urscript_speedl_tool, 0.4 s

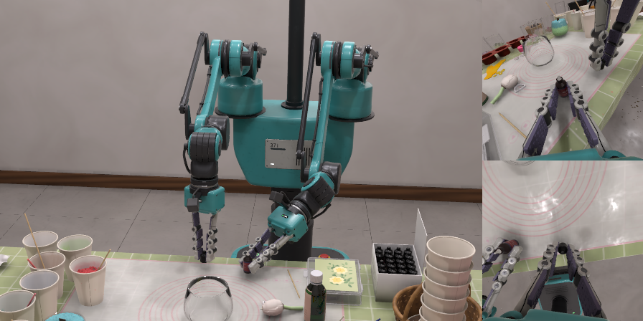R -86 792 1425, -1 100 -10, -88 3 47, 18. L 23 803 1397, -66 41 -64, -70 0 72, 19. Camera 1585, 0 37 93, 100 0 0

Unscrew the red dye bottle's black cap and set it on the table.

speedl(in_tool([-0.002, -0.001, 0.029, 0.00, 0.00, 0.00]), a=5) # right
rq_move(171) # right
speedl(in_tool([-0.016, -0.007, 0.013, -0.01, -0.01, 0.00]), a=5) # left
rq_move(158) # left
